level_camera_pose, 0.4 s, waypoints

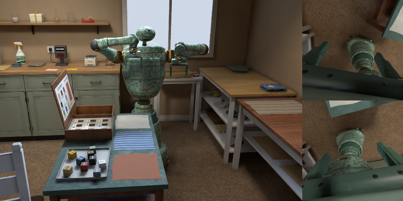R -136 466 2135, 0 100 1, -99 0 -10, 110. L 217 513 2070, -1 100 1, -99 0 -10, 110. Base. Camera 834, 0 33 94, 100 -1 0
R466617784500600501401500490110 L554628767499600501401500490110 B500500500

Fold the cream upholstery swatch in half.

R466640784500600501401500490110 L554651767
